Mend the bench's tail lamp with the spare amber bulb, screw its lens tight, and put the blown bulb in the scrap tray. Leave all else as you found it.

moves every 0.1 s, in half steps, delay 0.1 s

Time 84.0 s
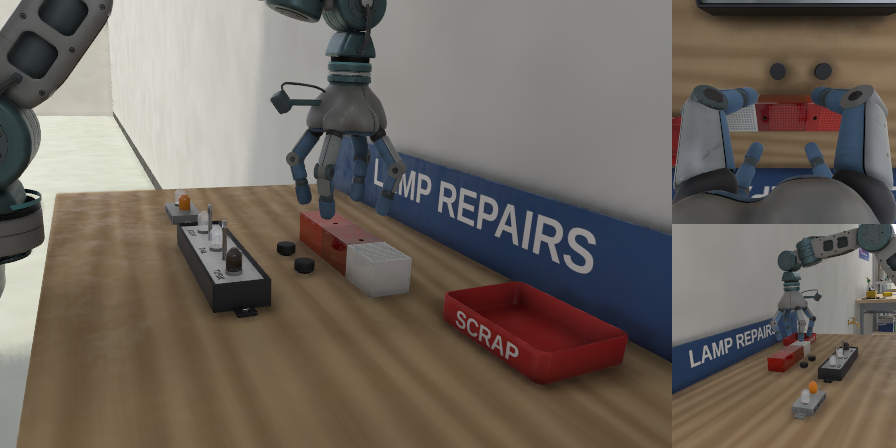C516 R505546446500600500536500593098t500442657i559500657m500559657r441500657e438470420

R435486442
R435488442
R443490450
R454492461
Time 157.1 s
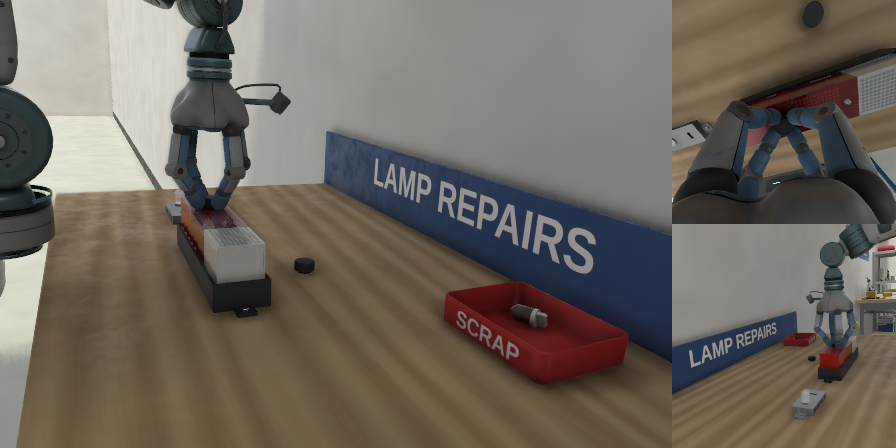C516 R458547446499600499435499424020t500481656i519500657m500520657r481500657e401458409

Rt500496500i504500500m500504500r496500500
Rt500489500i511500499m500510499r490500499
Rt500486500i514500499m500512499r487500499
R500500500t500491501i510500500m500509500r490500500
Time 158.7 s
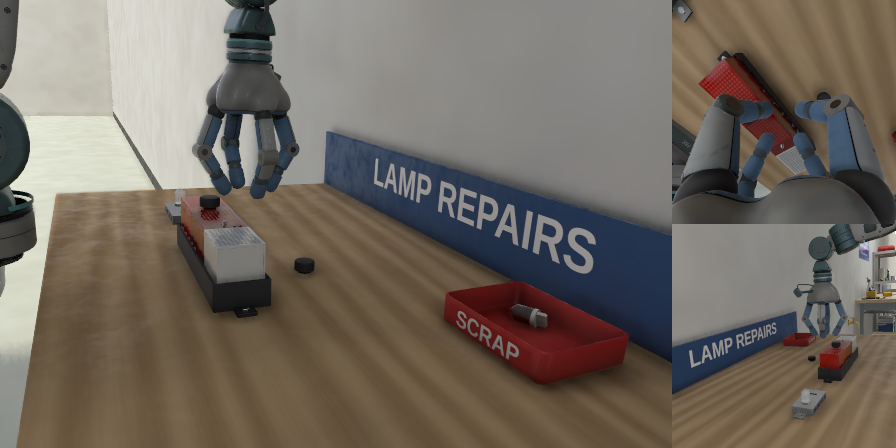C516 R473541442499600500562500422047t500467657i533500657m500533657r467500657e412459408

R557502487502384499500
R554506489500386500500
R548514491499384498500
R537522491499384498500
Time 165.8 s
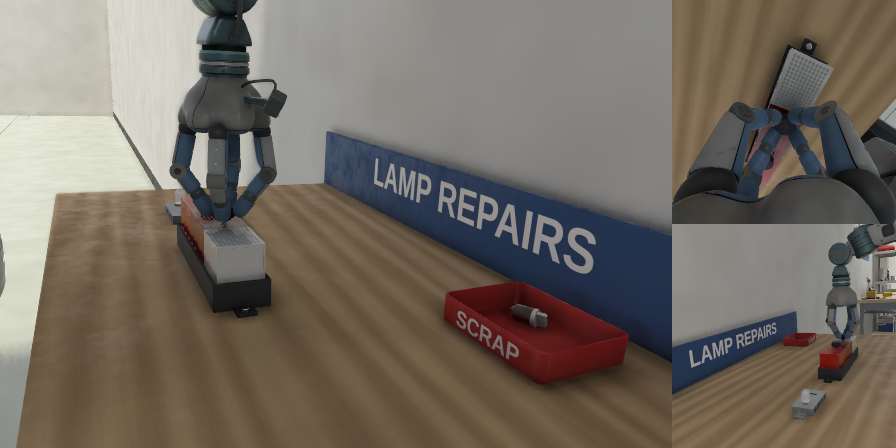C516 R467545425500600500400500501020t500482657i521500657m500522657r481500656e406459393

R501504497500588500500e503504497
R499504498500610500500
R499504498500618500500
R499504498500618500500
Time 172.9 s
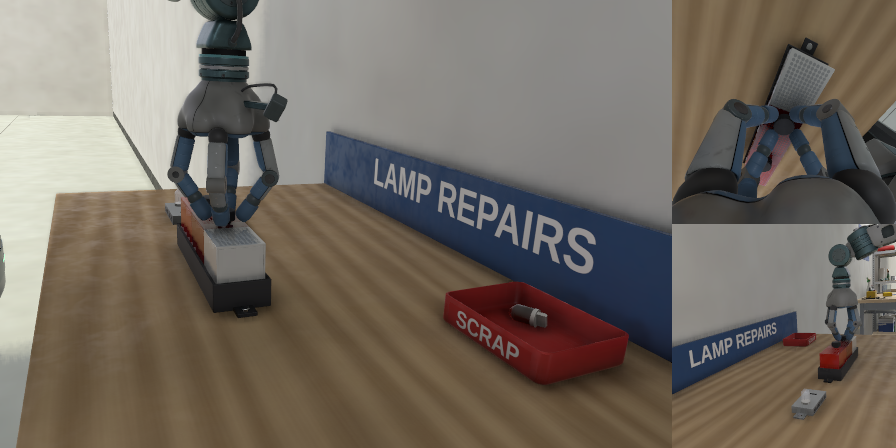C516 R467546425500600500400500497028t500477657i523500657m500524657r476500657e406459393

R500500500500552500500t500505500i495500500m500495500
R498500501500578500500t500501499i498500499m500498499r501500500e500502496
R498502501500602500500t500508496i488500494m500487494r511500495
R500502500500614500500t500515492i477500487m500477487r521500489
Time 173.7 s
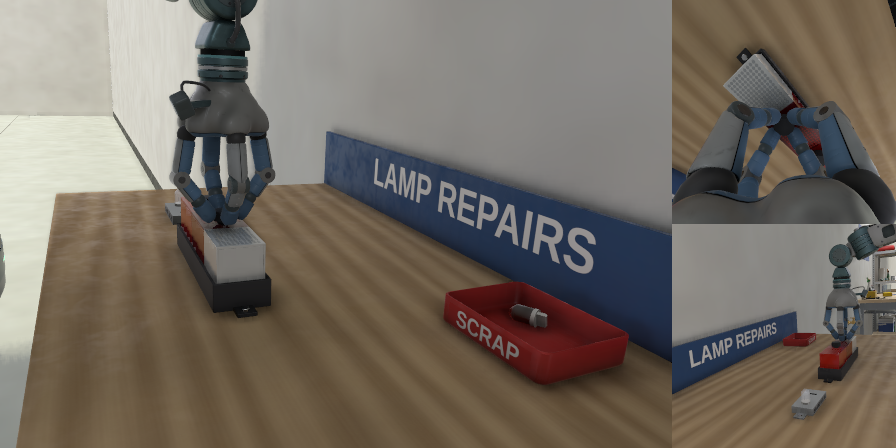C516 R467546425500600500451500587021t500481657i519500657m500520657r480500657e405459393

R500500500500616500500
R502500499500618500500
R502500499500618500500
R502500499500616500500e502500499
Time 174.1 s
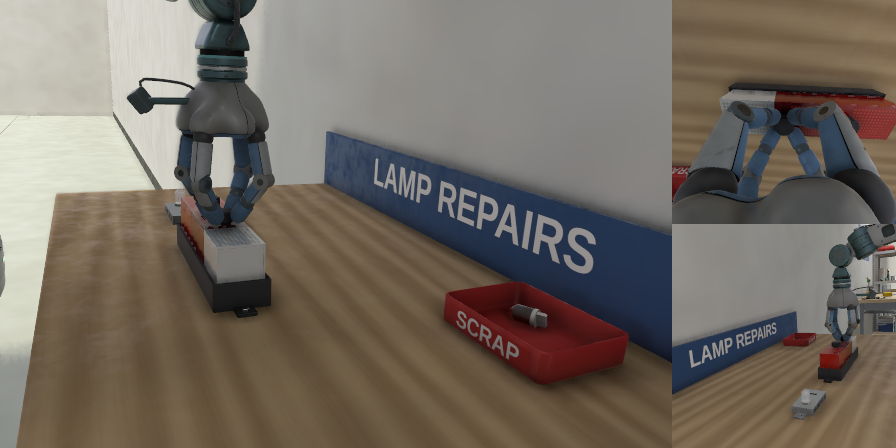C516 R466546425500600500531500595021t500481657i519500657m500520657r480500657e405459394

R502498499500616500500
R502498499500616500500
R502500499500618500500
R501500497500618500500
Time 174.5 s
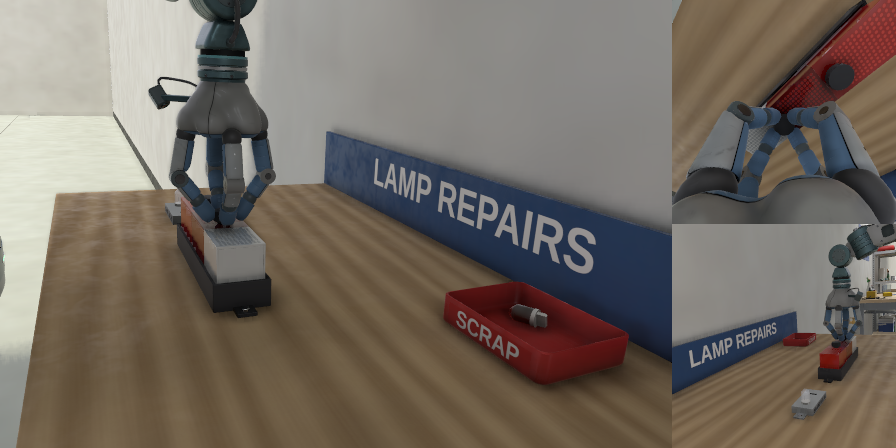C516 R467546425500600500595500530021t500481657i519500657m500520657r480500657e405458395

R501500497500616500500
R501500497500616500500
R501498497500618500500e498500501
R501500497500618500500
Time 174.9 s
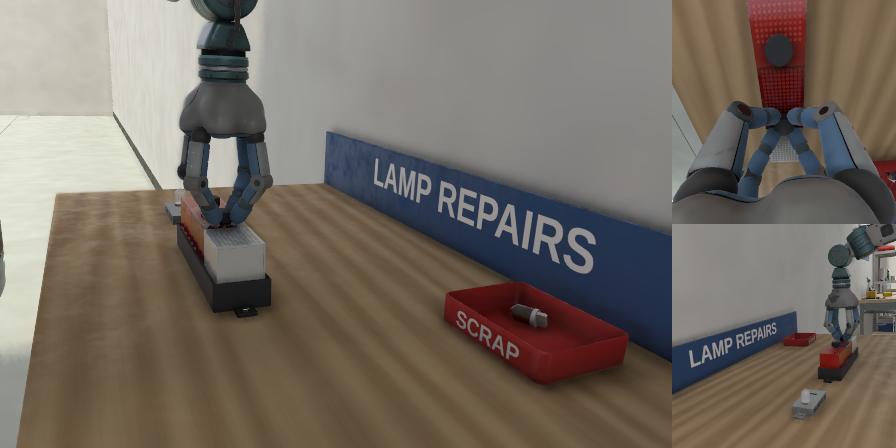C516 R467546425500600500586500450021t500481657i519500657m500520657r480500657e405458396

R501500497500616500500
R499500498500616500500
R499500498500616500500
R499500498500618500500
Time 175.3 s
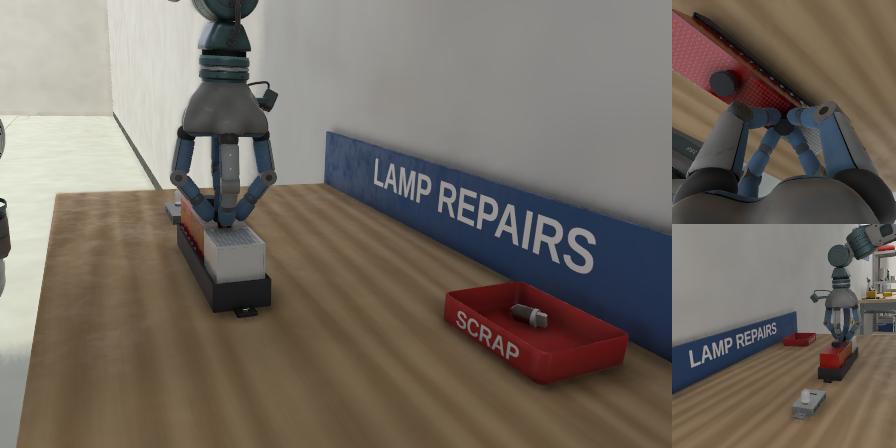C516 R467546425500600500520500402021t500481657i519500657m500520657r480500657e404458397

R499498498500618500500
R499500498500616500500e495500504
R499500498500608500500
R499498498500570500500
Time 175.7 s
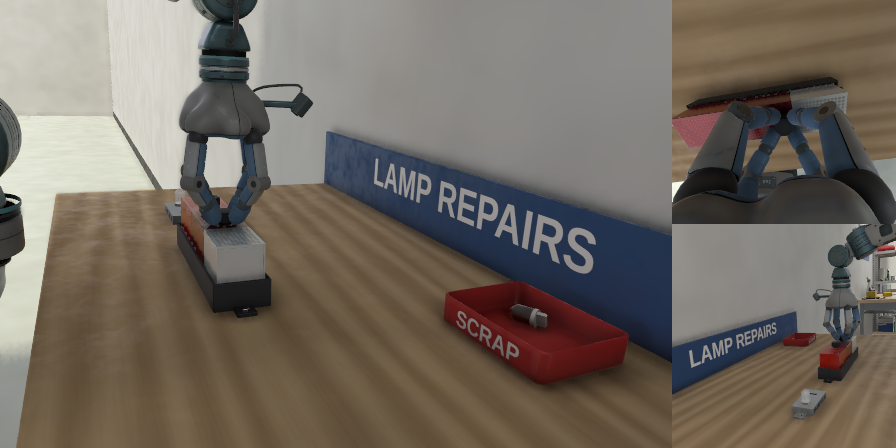C516 R467546425500600500440500420021t500481657i519500657m500520657r480500657e403458400

hold
R499500498500504500500
Rt500517491i475500485m500474484r524500485
Rt500518490i472500483m500471482r527500483
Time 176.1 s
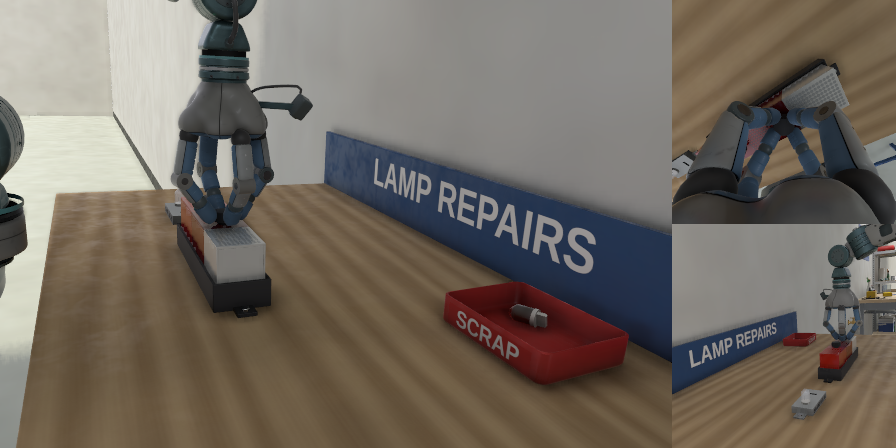C516 R467546425500600500418500442021t500481657i519500657m500520657r480500657e403458400

Rt500510496i485500493m500485493r514500493
R499498498500496500500t500501500i499500500m500500501r500500501
R499498498500486500500t500498500i502500500m500502500r498500500
R497500499500474500500t500496500i504500500m500504500r496500500
R498500501500446500500t500496499i504500499m500504499r496500499
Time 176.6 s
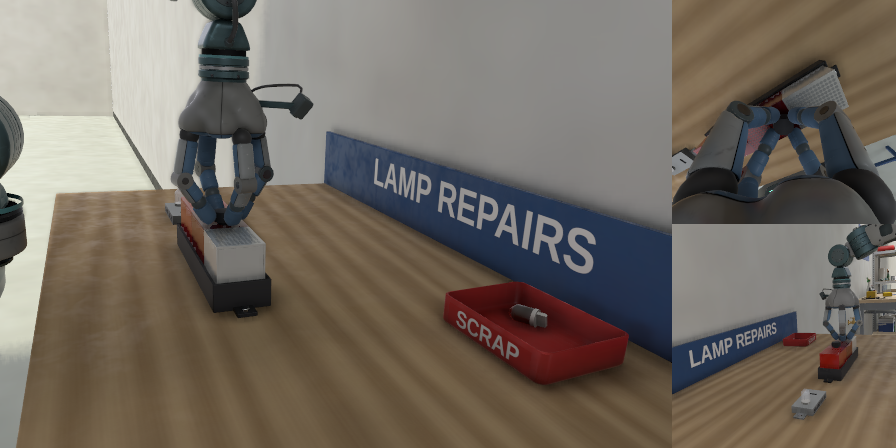C516 R467546425500600500422500437025t500478658i521500658m500522658r477500658e403458400

R500500500500412500500
R500500500500390500500r499500500
R500500500500382500500t500498500i502500500m500502500
R500500500500382500500r499500500
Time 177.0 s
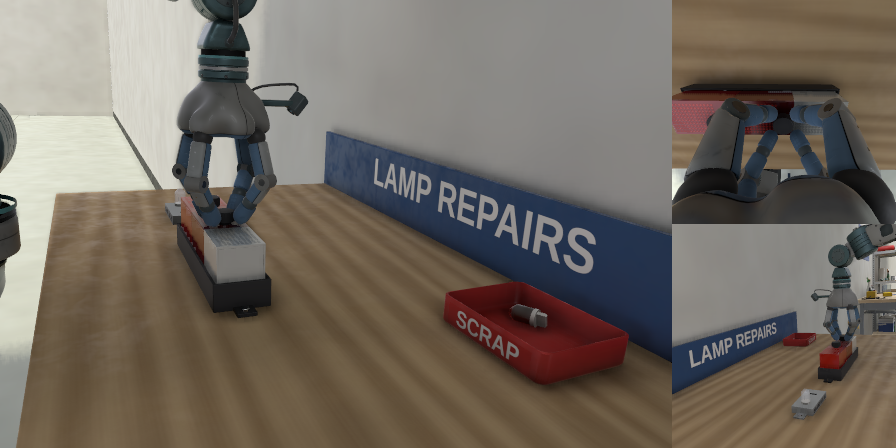C516 R467546425500600500475500403032t500475657i524500657m500526657r474500657e403458399

R501500502500382500500i502500500
R500500500500382500500r499500500
R500500500500380500500
R500500500500380500500e505502485
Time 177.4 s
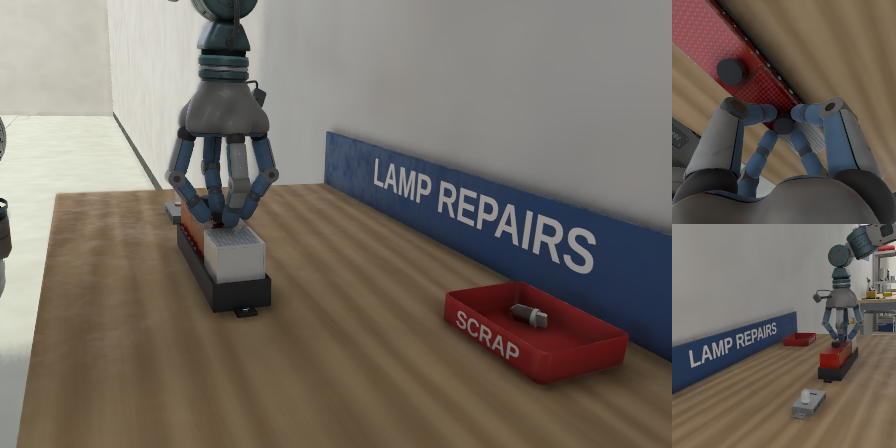C516 R467546425500600500556500417034t500473657i526500657m500527657r473500657e404458397

R500500500500380500500i501500501r500500501
R499500498500382500500
R501500502500382500500
R501500502500382500500
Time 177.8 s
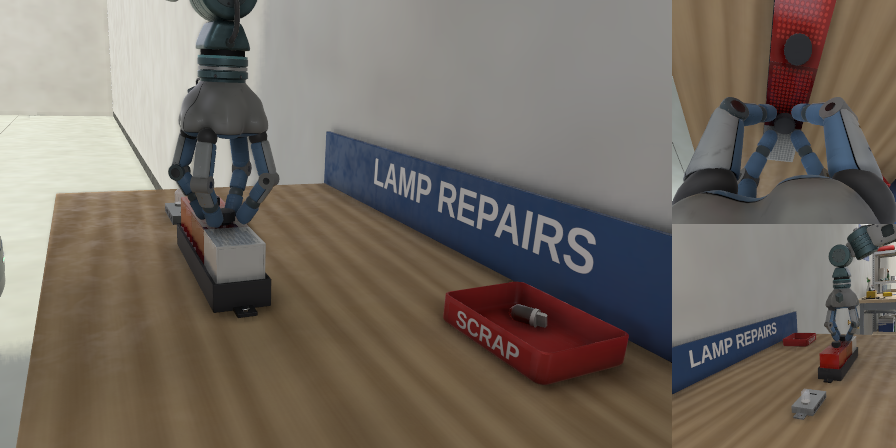C516 R467546425500600500599500489034t500473657i527500658m500527657r473500658e405458395

R500500500500382500500
R500500500500380500500
R500500500500380500500
R500500500500382500500
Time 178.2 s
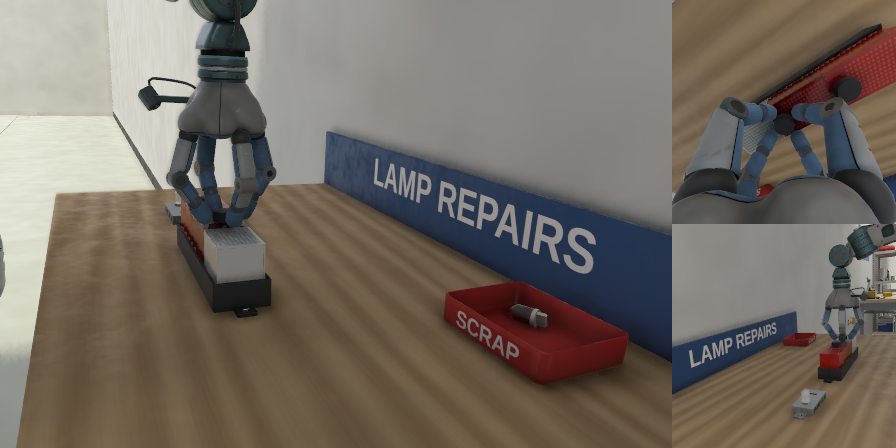C516 R467546425500600500574500568034t500473657i528500658m500527657r473500658e405459394

R500500500500382500500
R500500500500382500500
R498500501500380500500
R498500501500380500500
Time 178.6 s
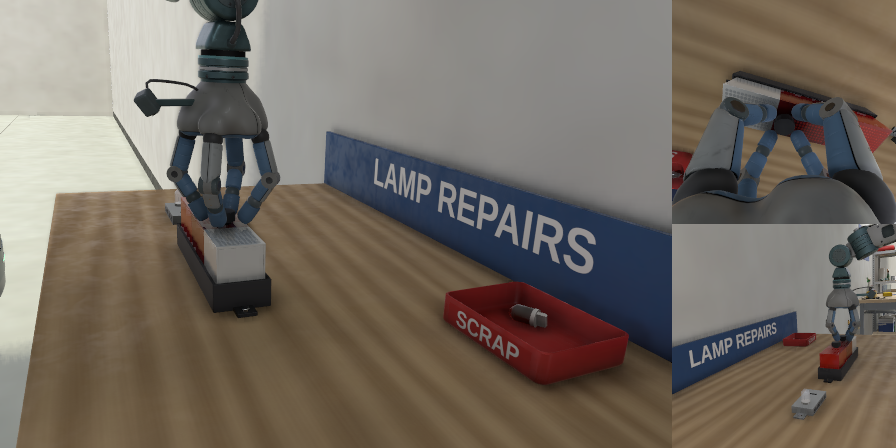C516 R467546425500600500497500600034t500473657i528500658m500527657r473500658e405459394

R500500500499382498500
R500498500499382498500
R501498502500380500500
R501500502500380500500
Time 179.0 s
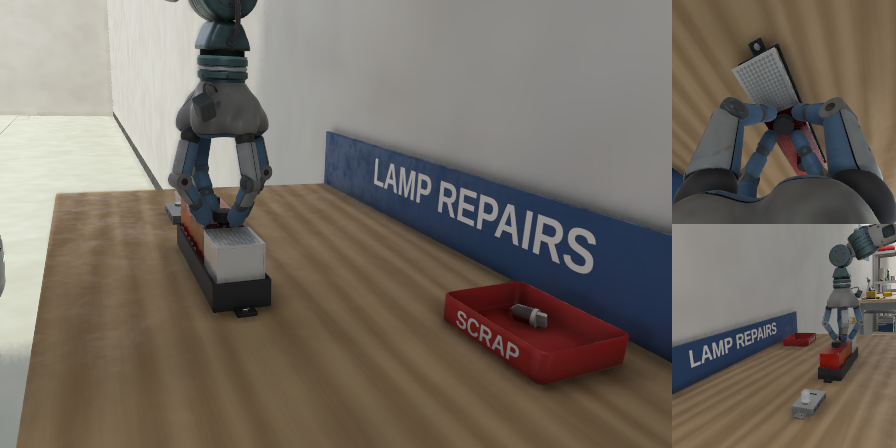C516 R466546425500600500423500563034t500473657i528500658m500527657r473500658e405459393

R500500500500382500500
R499500498500408500500
R500500500500452500500
hold
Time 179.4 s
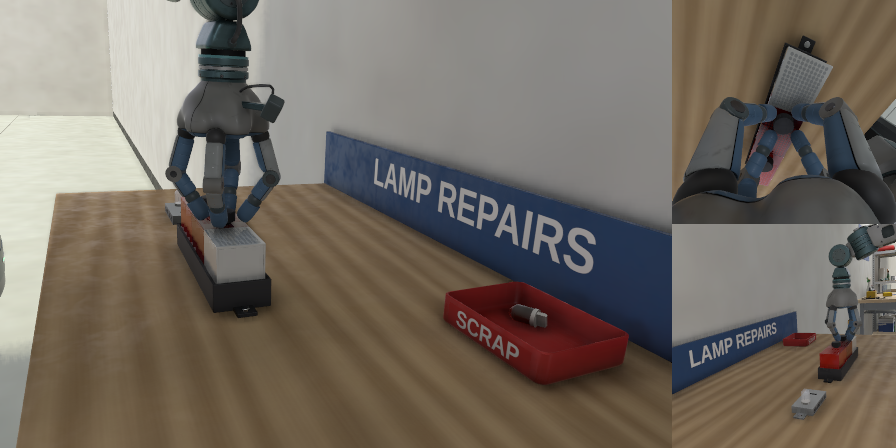C516 R467546425499600500400499496034t500473657i528500658m500527657r473500658e406459393

hold
hold
R500500500500502500500t500504501i494500500m500495500r506500500
R500500500500504500500
R500500500500510500500t500504500
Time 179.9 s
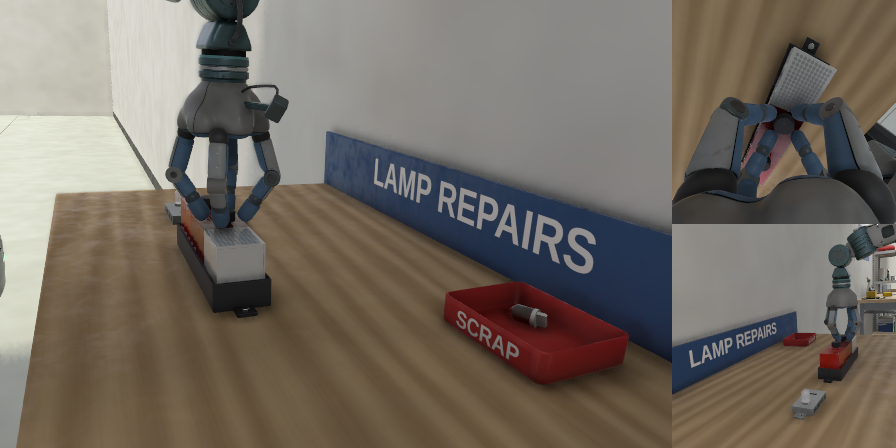C516 R467546425500600500400500494033t500474657i527500658m500526657r474500658e406459393

R500500500500516500500t500506500i494500500m500495500r506500500
R500500500500532500500t500506500i499500500m500495500r506500500
R500500500500552500500t500501500i498500499m500499500r502500499
R499502498500580500500t500507495i487500493m500489494r513500493e500502496
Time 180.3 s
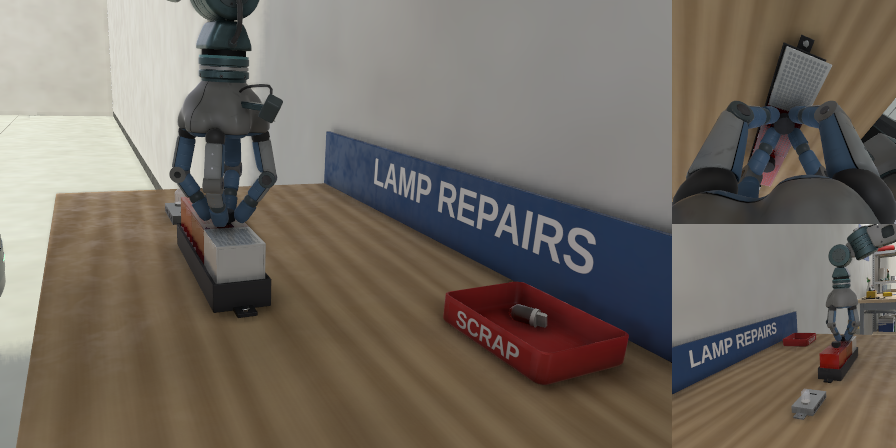C516 R467546425500600500400500507024t500479658i522500659m500522658r479500659e406459393

R499502498500602500500t500514491i475500486m500478487r523500486
R499500498500614500500t500520488i469500481m500471482r530500481
R500500500500616500500t500519490i471500483
R500498500500616500500
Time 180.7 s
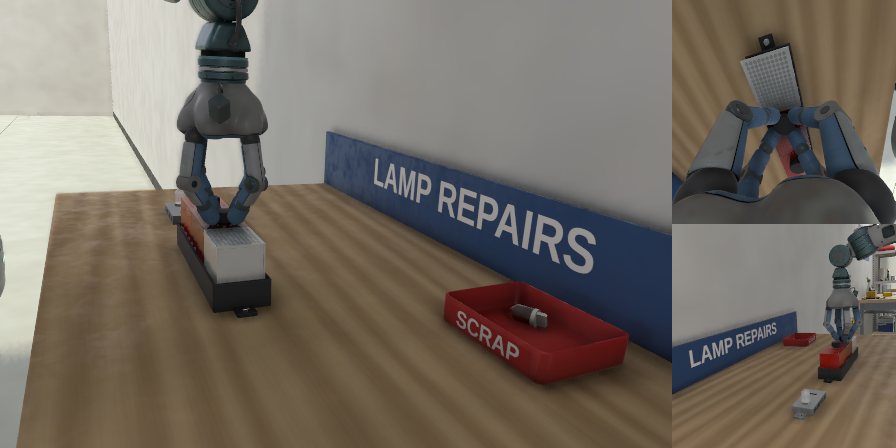C516 R467546425500600500426500568021t500480656i520500657m500520657r481500657e406459393

R500498500500616500500i471500483
R500498500500618500500
R500498500500616500500
R500498500501616502500e502502499
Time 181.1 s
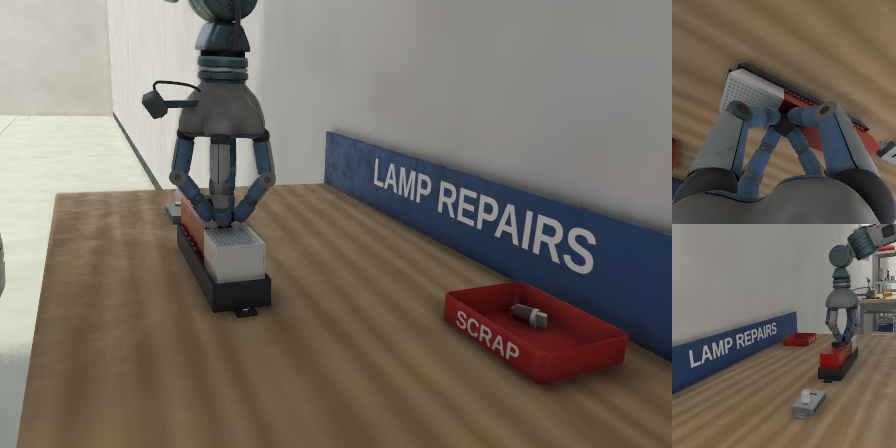C516 R467546425501600500501500600021t500480656i520500657m500520657r481500657e405459394

R500498500501616502500
R498498501500616500500
R498498501500618500500
R500498500500616500500
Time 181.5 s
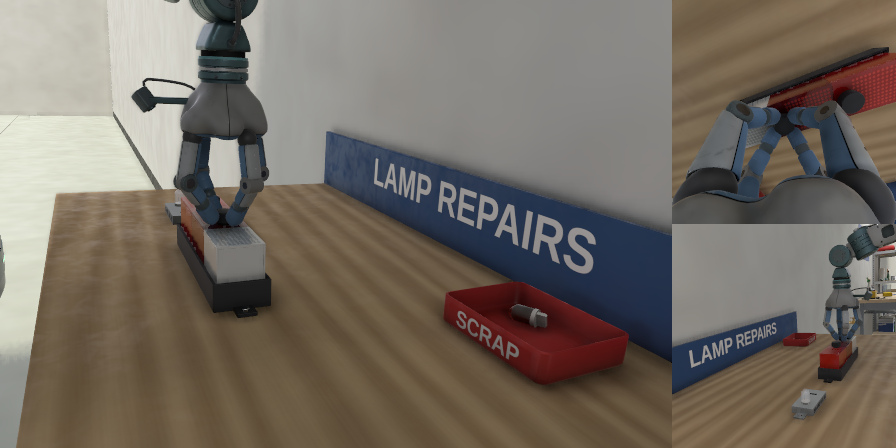C516 R467547425500600500575500566021t500480656i520500657m500520657r481500657e405459394

R500498500501616502500
R500498500501616502500
R500498500500616500500e500498500
R500498500500616500500
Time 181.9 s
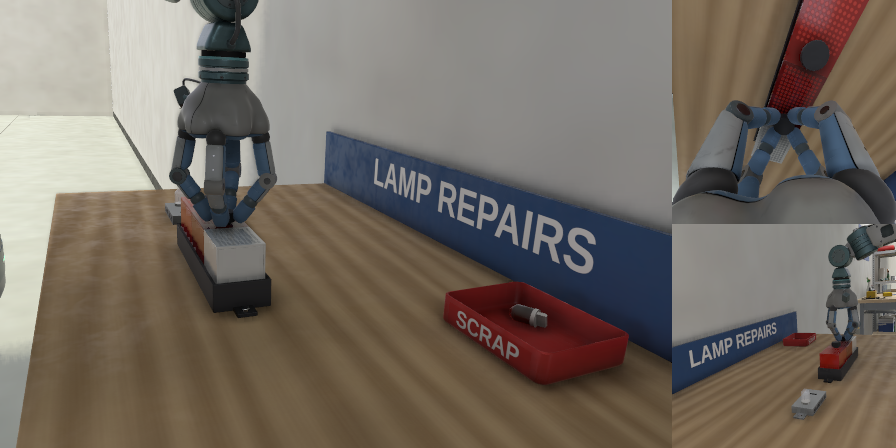C516 R467547425500600500599500489021t500480656i520500657m500520657r481500657e405458396

R500498500500618500500
R500498500500618500500
R500498500500616500500
R500498500500616500500
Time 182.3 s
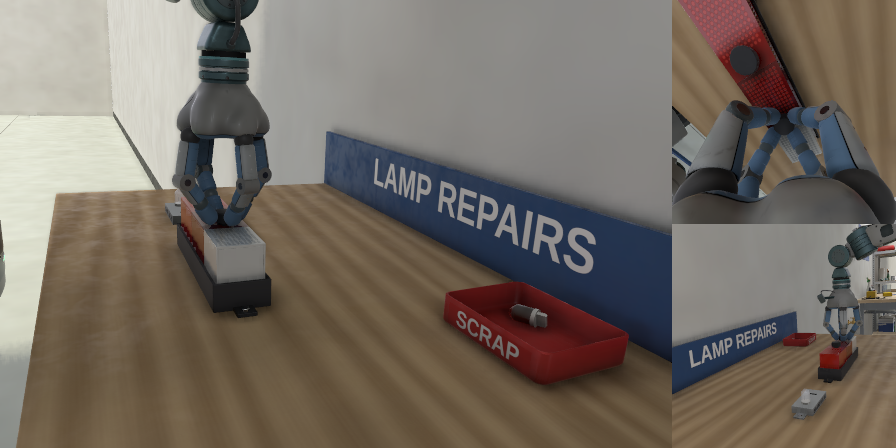C516 R467547425500600500558500418021t500480656i520500657m500520657r481500657e405458396

R500498500500616500500
R500498500500616500500
R500498500500616500500e497500503
R500498500500618500500
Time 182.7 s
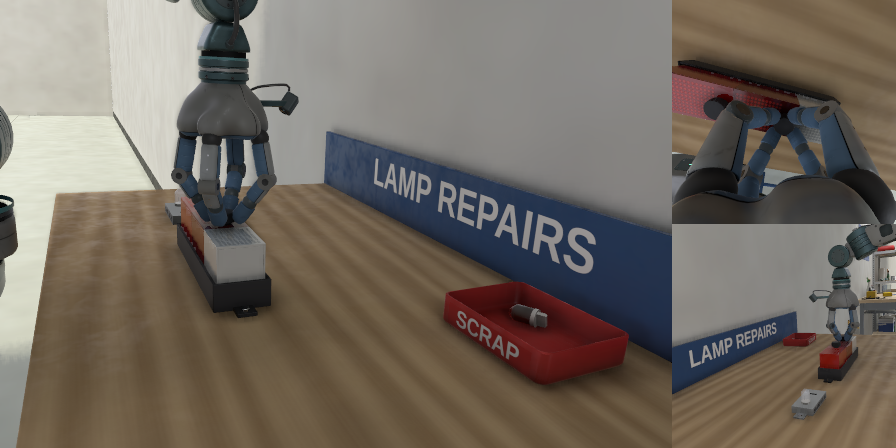C516 R467547425499600500479500402021t500480656i520500657m500520657r481500657e404458399

R502498499500610500500
R502498499500570500500
R500498500499528498500
hold
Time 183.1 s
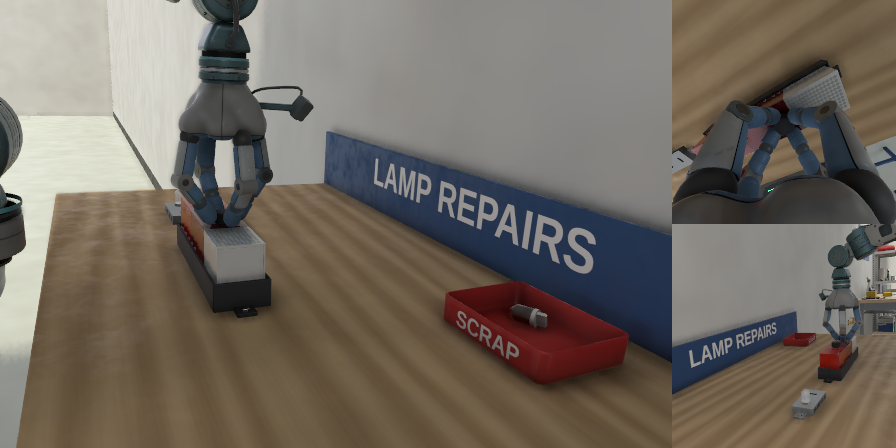C516 R467547425499600500420500440021t500480656i520500657m500520657r481500657e403458400

hold
R501498497500496500500t500513493i478500488m500479488r523500487
R501498497500492500500t500505498i492500497m500492497r508500496
R501498497500482500500t500499500i501500500m500501500r499500500
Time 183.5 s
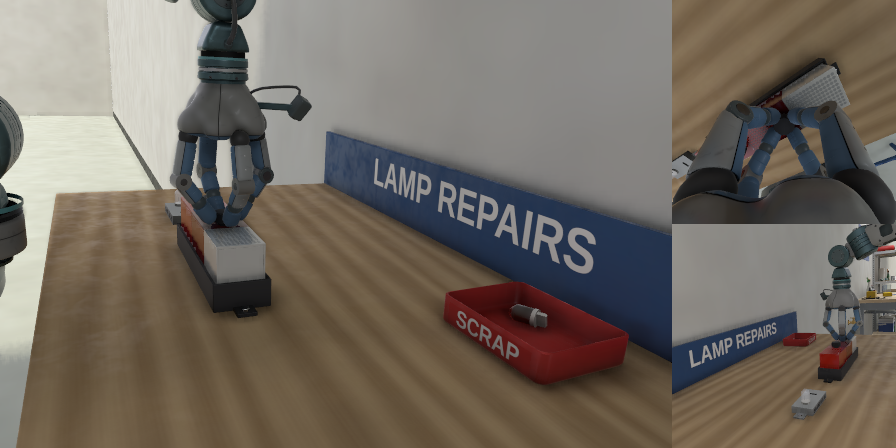C516 R467547425500600500419500442021t500480656i520500657m500520657r481500657e403458400

R502498499500464500500t500497500i503500500m500503500r497500500
R500500500500430500500t500496500i505500500m500504500r496500500
R500500500500398500500
R499500498500384500500
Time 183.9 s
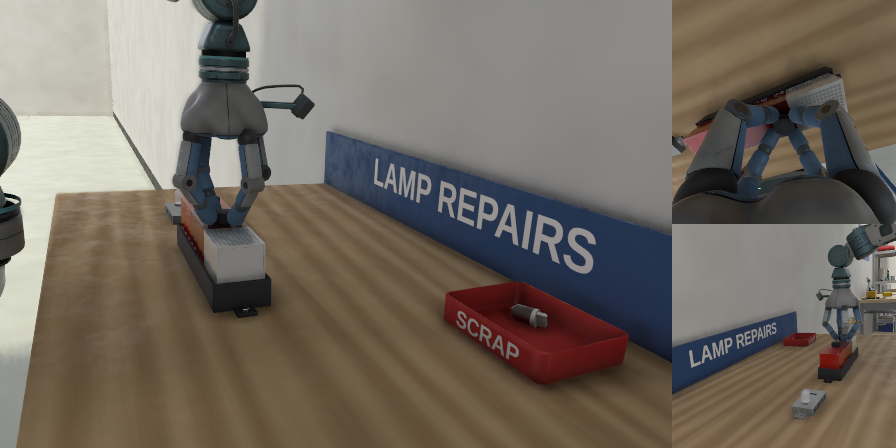C516 R467546425500600500438500422027t500477657i523500657m500523657r477500658e403458400

R499500498500382500500t500499500m500502500r497500500
R500500500500382500500t500499500i501500500m500502500
R500500500500380500500m500502500
R498500501500380500500t500499501i501500500e505502485
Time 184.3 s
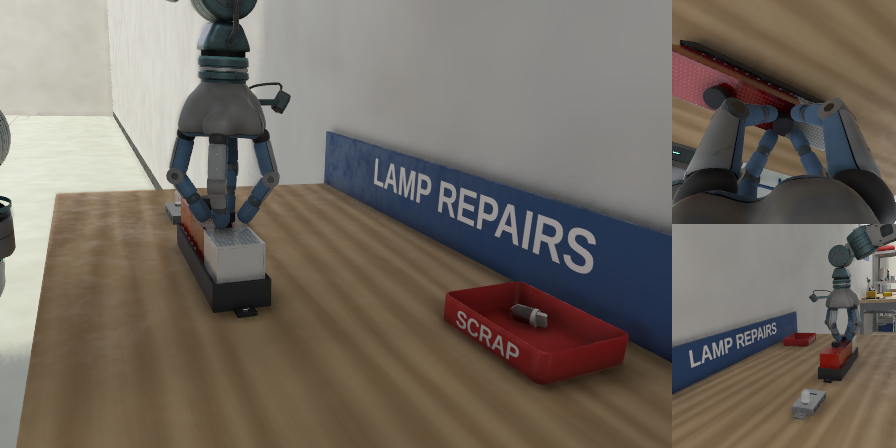C516 R467546425500600500517500401032t500475657i526500657m500525657r474500658e404458398

R498500501500382500500
R500500500500382500500t500499500
R501500502500380500500
R500500500500380500500
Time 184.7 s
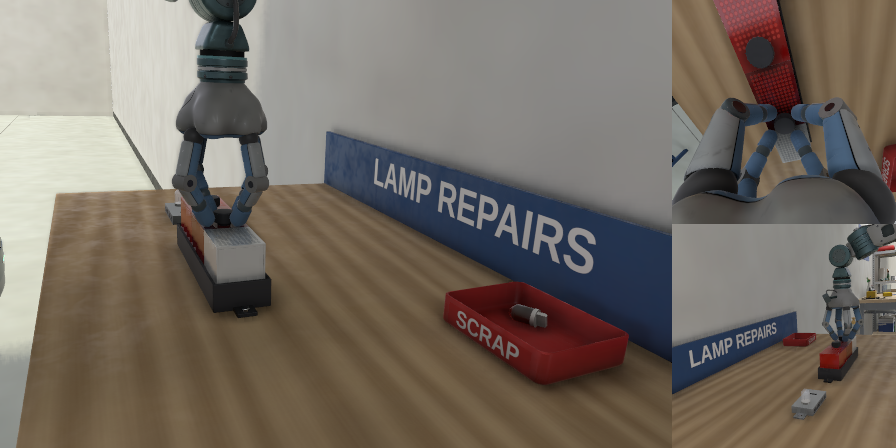C516 R467546425500600500586500448034t500474658i527500658m500527657r473500658e405458396

R499500498500382500500
R500500500500382500500
R501500502500382500500
R500500500500380500500
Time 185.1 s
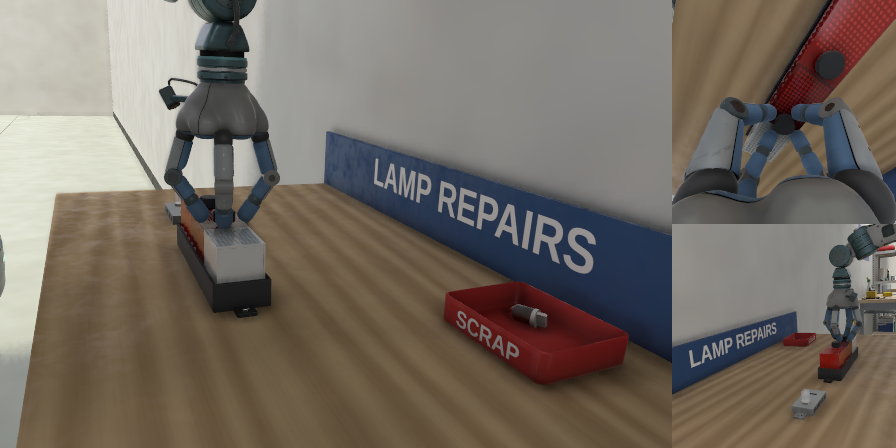C516 R467547425500600500595500531034t500473657i527500658m500527657r473500658e405458394

R500500500500380500500
R500500500500382500500
R500500500498382501500
R500500500499382498500
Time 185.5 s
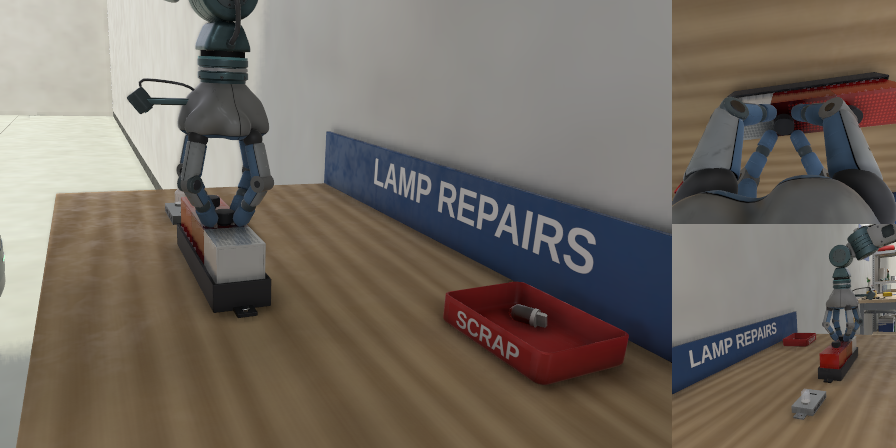C516 R467547425500600501539499592034t500473657i527500658m500527657r473500658e405459394

R500500500500380500500
R500498500500380500500
R500500500500382500500
R498500501499382498500
